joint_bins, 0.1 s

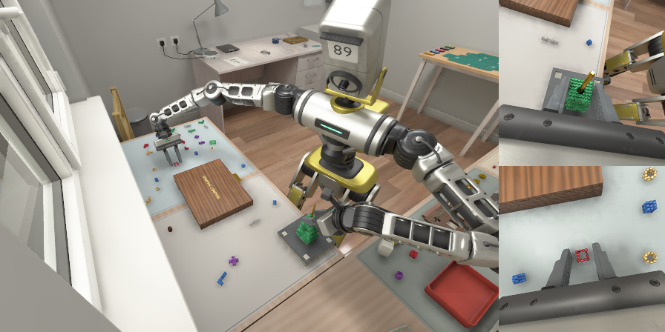R joints 82 71 -123 37 -29 83 -128, 371 -576 19, 10 52 -85, 98 -19 1, 33. L joints 61 65 -72 133 -75 56 -44, 286 83 129, -14 -70 -71, -98 19 0, 37. Torso joints 342. Base. Camera 763 273 759, -54 -52 -66, -69 72 0

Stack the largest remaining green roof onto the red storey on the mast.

128 128 128 128 128 128 128 77 128 128 128 128 128 128 127 67 128 128 128 128
